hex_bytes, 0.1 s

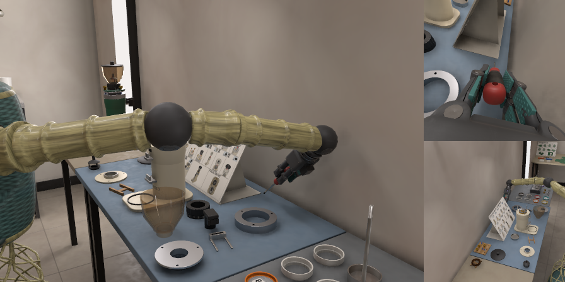R 245 465 1231, -34 71 62, 88 0 47, 30. Base. Camera 594, 0 27 96, 100 1 0

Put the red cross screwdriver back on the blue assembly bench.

7BC80182480A7C57F6C1A800800800
